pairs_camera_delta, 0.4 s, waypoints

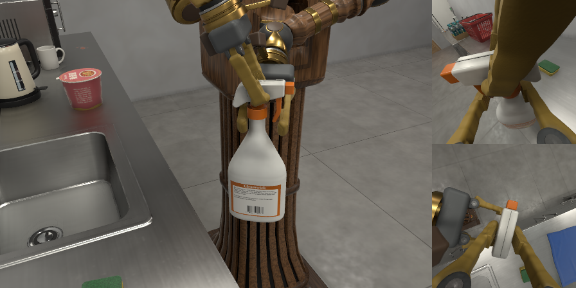R 71 -85 617, 45 82 36, -22 49 -84, 23. L 78 -35 639, -18 81 -56, -98 -8 20, 50. Camera 1446, -4 -87 -49

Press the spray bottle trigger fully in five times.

R: position x=+2 y=-1 z=+0 rotation rx=+0.1 ry=-0.2 rz=+0.1 grip=-23 | L: position x=-4 y=-2 z=+1 rotation rx=+0.0 ry=+0.7 rz=-0.4 grip=+45
